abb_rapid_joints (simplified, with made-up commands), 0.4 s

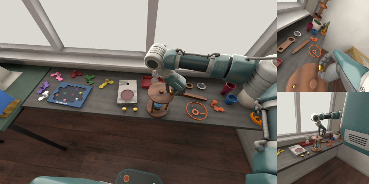R joints 90 24 -99 97 80 -116 166, 501 -91 200, 1 1 -100, -6 -100 -1, 19, tips 13 28 125, 24 63 126, 6 62 125, -10 43 56, -22 42 50. Torso joints 709. Base. Camera 127 11 662, 59 11 -80, 18 -98 0
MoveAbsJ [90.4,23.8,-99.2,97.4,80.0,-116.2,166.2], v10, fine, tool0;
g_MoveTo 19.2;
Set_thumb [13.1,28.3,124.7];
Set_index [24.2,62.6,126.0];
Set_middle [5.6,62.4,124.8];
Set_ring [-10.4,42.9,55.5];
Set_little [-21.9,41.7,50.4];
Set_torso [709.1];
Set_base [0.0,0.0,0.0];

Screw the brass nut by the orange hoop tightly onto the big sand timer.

MoveAbsJ [95.5,25.6,-105.4,104.7,75.2,-109.1,154.3], v80, fine, tool0;
g_MoveTo 25.9;
Set_thumb [13.1,25.5,124.8];
Set_index [24.3,66.7,126.0];
Set_middle [5.6,65.6,124.9];
Set_ring [-10.7,43.1,55.1];
Set_little [-21.2,40.8,51.0];
Set_torso [707.4];
